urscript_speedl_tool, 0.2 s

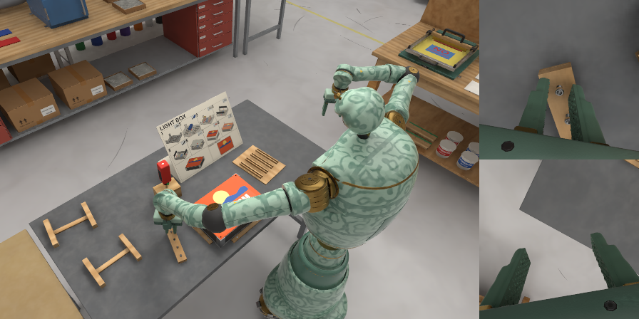R 483 995 1242, 0 100 -1, -100 0 3, 66. L -222 1271 762, 0 100 -1, 100 0 -3, 22. Base. Camera 1305, 4 73 68, 100 -5 0

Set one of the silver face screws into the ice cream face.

speedl(in_tool([0.000, 0.000, 0.000, 0.00, 0.00, 0.00]), a=5) # right
rq_move(101) # right
speedl(in_tool([0.001, -0.001, 0.002, 0.00, 0.00, 0.00]), a=5) # left
rq_move(254) # left
set_base([0.000, 0.000, 0.00])
